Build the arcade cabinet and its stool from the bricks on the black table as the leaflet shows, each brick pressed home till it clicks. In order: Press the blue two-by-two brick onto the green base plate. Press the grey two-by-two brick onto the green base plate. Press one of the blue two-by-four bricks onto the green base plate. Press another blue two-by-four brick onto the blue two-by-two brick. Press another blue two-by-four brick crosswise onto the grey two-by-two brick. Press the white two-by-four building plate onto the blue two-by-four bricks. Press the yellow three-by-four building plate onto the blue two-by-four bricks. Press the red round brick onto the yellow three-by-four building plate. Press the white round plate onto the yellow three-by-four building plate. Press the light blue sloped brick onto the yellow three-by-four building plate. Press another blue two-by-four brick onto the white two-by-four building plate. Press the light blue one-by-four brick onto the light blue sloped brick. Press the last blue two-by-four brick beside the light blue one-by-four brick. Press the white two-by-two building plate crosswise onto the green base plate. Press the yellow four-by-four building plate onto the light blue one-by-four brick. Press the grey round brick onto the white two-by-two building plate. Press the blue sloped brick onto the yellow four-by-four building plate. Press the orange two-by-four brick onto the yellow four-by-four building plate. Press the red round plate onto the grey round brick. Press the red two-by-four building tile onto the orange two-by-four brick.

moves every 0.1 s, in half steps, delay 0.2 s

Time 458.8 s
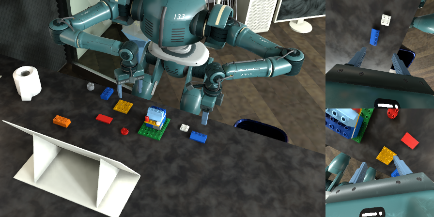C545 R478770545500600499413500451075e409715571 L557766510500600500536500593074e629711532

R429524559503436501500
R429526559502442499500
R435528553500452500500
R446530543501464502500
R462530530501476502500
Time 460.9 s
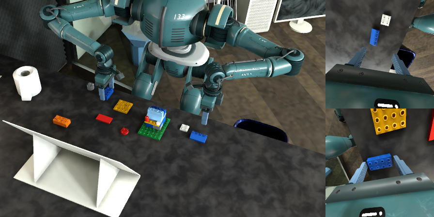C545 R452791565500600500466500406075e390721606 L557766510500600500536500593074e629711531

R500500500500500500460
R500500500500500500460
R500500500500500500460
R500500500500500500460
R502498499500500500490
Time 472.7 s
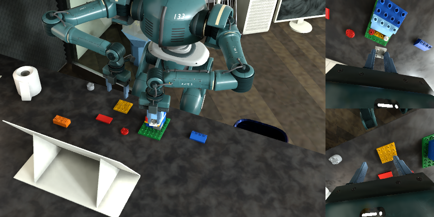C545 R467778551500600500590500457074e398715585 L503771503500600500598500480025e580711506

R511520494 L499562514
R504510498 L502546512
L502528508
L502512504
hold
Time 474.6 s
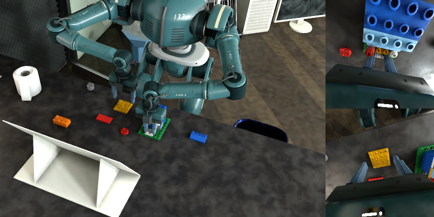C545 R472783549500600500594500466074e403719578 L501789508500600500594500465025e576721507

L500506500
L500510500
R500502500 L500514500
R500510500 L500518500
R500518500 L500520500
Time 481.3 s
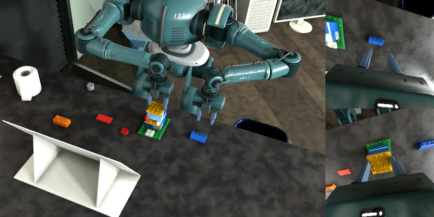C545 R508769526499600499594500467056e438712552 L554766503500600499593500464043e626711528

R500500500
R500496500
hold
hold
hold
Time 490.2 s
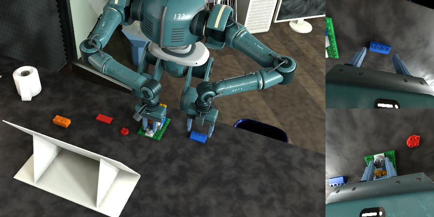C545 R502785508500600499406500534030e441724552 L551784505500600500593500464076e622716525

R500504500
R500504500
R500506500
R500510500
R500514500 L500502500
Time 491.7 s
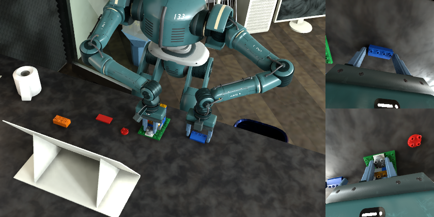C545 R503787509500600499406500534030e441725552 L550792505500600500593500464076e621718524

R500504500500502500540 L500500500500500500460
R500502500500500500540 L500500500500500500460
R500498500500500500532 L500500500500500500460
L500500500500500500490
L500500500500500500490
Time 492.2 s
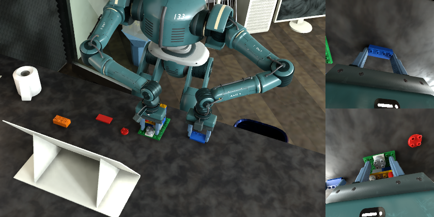C545 R502788509500600499406500534052e441726552 L551792505500600500593500464063e621718524

L500500500500500500490
hold
L500498500
L500486500
R500496500 L500470500
R498486496 L496452502500498500500
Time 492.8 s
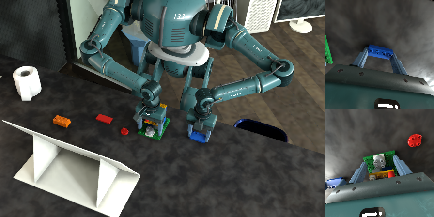C545 R502787509500600499406500534075e441725552 L551791505500600500593500464062e621718524

R494472494 L493440504500490500500
R480460493 L486438508500468500500
R460454494 L482444509502446499500e490480490
R434462499 L477454512502436499500e483478484
R411476507 L475462513500434500500
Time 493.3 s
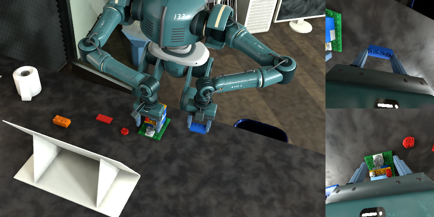C545 R499781507499600499406500534075e440723552 L549777506500600499598500480062e622715524

R398492514 L475470513500432500500
R395502516 L474474514500432500500
R394508518 L474478514500432500500
R394508518 L472482515500432500500
R396510517e440494553 L474484514502432499500
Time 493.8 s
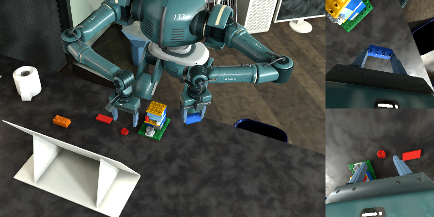C545 R478777509500600499406500534075e422720561 L543769509500600499594500535062e617711521

R396510517 L474486514502432499500
R394508518 L472488515501432502500
R394510518 L472490515501432502500
R394510518 L472492515500432500500
R396508517e477500528 L472492515500432500500e469490485
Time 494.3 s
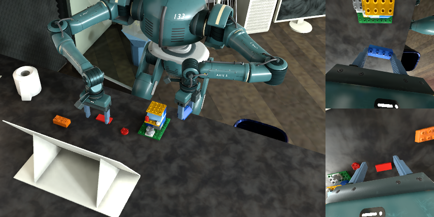C545 R447779514500600499406500534075e405719575 L534764513500600500550500587062e610710516

R399508516e472496545 L472492515500432500500e470488487
R407508516 L472492515500432500500e473490487
R420508516 L470492516500432500500
R436506512 L469490514500432500500
R452508508 L469490514501432502500
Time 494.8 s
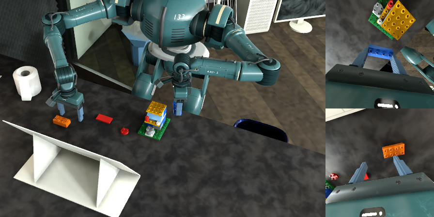C545 R420782518500600499406500534075e397719588 L527762517500600500490500599062e603708512

R467508506 L468492517501432502500
R486504503 L465492519500432500500
R496502500 L463494520500432500500
L463496520500434500500
L460500519501438502500e457492491
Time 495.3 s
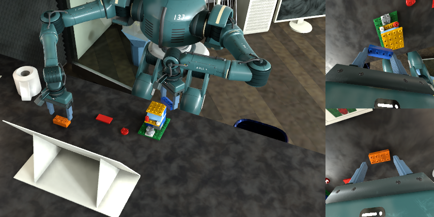C545 R411783519500600500406500534075e394719593 L519760521500600501438499578062e593707509

L462510518499450503500e458496493
L468518517498462501500e465502494
L482526512500478500500
L491526505
L498518501
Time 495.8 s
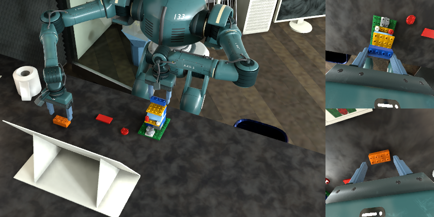C545 R411783519500600499406500534075e394719593 L509761526499600500408499538062e582706507

hold
hold
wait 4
L500504500
L501506502
L501506502
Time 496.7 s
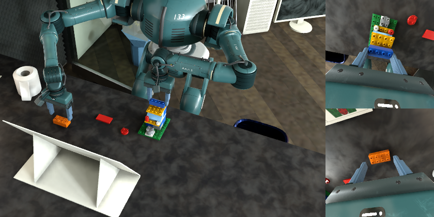C545 R411783519500600500406500534075e394719593 L508765527499600500406499535062e581708506

L501504502
hold
L500502500
L500504500
L500506500
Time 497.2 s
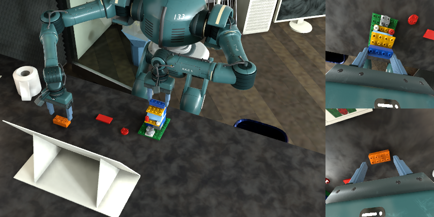C545 R411783519500600500406500534075e394719593 L508766527499600500406499535062e581708506

L500514500
R500502500 L500522500
R499510498 L500530500
R499520498 L500538500
R499526498
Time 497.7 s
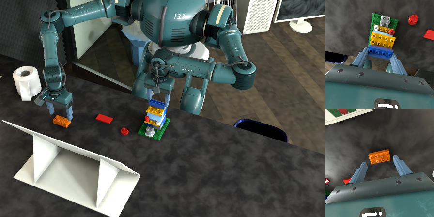C545 R411783519500600499406500534075e394719593 L508767527500600500406500535062e581709506

R499530498
R499526498 L500516500
R499520498 L500502500
R499510498 L500500500
L500498500
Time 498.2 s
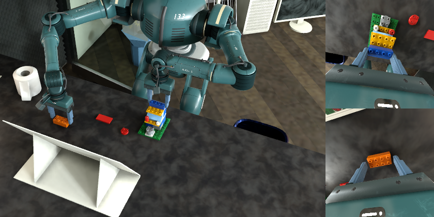C545 R411789519500600499406500534075e395722592 L508768527499600499406499535062e581709506

hold
hold
R500500500500500500460 L500500500500500500512
R500500500500500500460
R500500500500500500460
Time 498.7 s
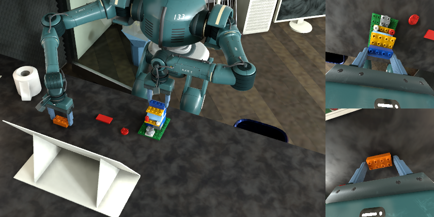C545 R411791519500600500406500534075e395722592 L508768527499600500406499535062e581709506

R500500500500500500460
R502498499500500500490
R506488499500500500490
R515476499500500500490 L500496500
R538466498 L500486500
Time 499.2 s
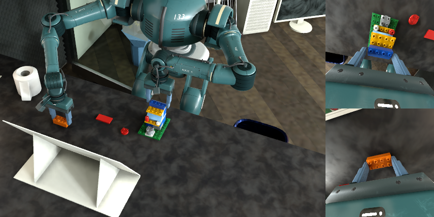C545 R411791519500600500406500534062e395722592 L508768527499600500406499535074e581709506

R560464497 L504474498
R583462494 L515462494
R597462495 L530456488
R606464495e521484459 L555464480
R608466494 L577478470
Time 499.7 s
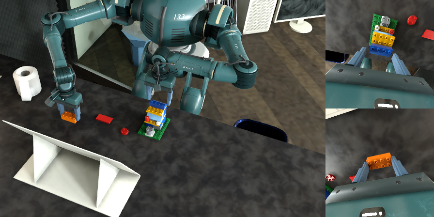C545 R420783519499600499406500534062e396719589 L509764527499600500406499535074e583707507

R608466494502498499500 L592494464
R608466494 L594506463
R606466495 L594510463e598506547
R607466497 L594512463e590502554
R607466497 L588514464
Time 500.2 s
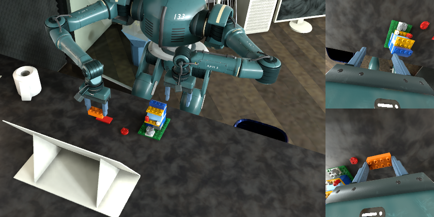C545 R449774518499600500406499534062e404716577 L527757520499600500406499535074e605706514

R609466496 L580516468
R608466494 L567518473
R606468495 L552522479
R605472496 L534524486
R599478499 L517522493
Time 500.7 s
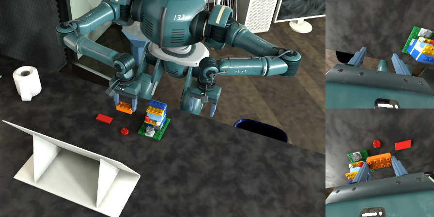C545 R477764518499600500406499534062e419713562 L550761511499600500406499535074e626709528

R585496502 L505514497
R565514506
R539526509
R518526508
R505518504
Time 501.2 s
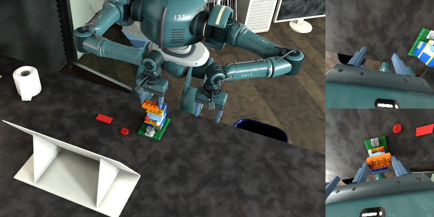C545 R503760518499600500406499534062e437711552 L557766508499600500406500535074e629710531

hold
hold
hold
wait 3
R500504504
R502506508
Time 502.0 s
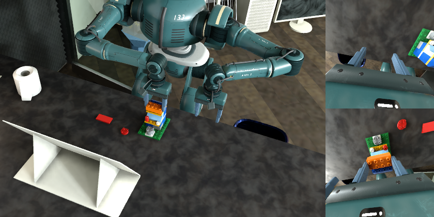C545 R506764519499600500406500534062e438713552 L557766508499600499406500535074e629710531

R501506506
R502504504
hold
R501502502
R500504500
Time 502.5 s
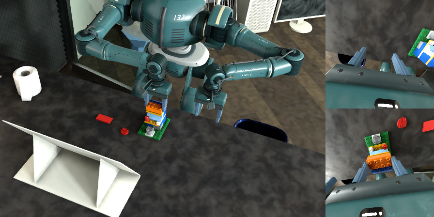C545 R506765520499600500406500534062e438713552 L557766508499600499406500535074e629710531

R500506500
R500512500
R500518500
R500524500
R500530500500500500500
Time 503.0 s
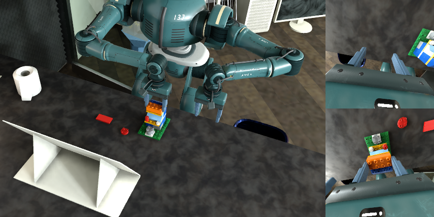C545 R507766520499600499406500534062e438714552 L557766508499600499406500535074e629710531

R500526500
hold
R500516500
R500506500
R500504500
hold
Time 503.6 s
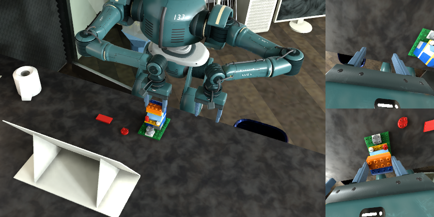C545 R507767520499600499406500534062e438714552 L557766508499600499406500535074e629710531

hold
hold
R500502500500500500512
hold
R500500500
R500496500
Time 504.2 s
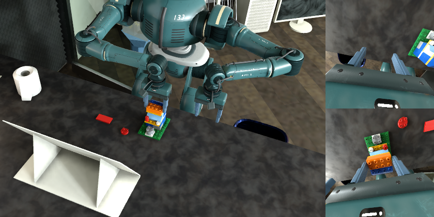C545 R507767520499600499406500534073e438714552 L557766508499600499406500535074e629710531

R500486500
R496474497
R481462494
R462458489
R435478480
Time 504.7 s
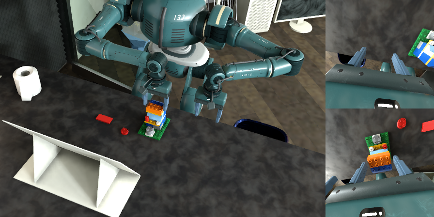C545 R506764520499600499406500534074e438713552 L557766508499600499406500535074e629710531

R415506473
R407532471502502499500
R413546474
R429562477
R445572482
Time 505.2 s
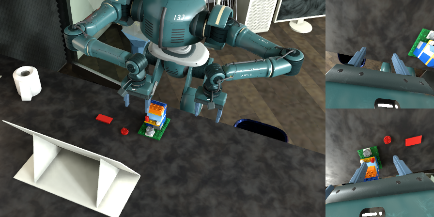C545 R489762515500600499406500534074e427712557 L556766508499600499406500535074e629710531

R467570490
R484562495
R495548498e501514502
R497534499e501508502
R500516500498500501500
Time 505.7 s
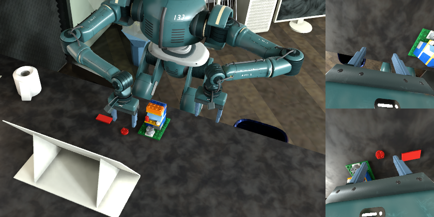C545 R477779510500600500406500534074e421720561 L557766508499600499406500535074e629710531

hold
R500500500
hold
R500502500500500500469
R500508500
R500518500
